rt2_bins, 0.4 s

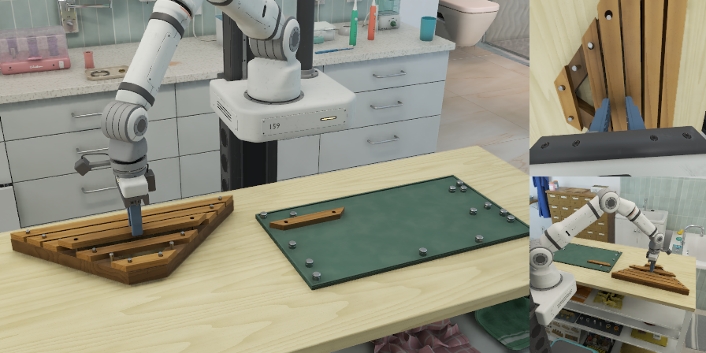R 485 -469 70, 0 1 -100, -100 1 0, 23. Base. Camera 1626 -635 746, -83 32 -45, 36 93 1

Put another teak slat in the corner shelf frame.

0 128 128 121 128 128 128 255 128 128 128
